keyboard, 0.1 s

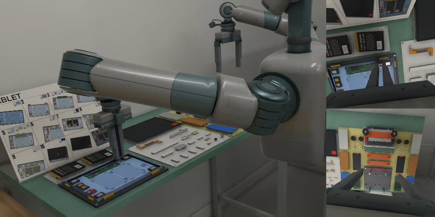R 281 347 1714, 0 100 0, 76 0 65, 128. L -195 519 1187, 3 100 2, 71 -3 70, 12. Base. Camera 548, -2 29 96, 100 8 0

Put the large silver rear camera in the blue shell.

L> f3 x12
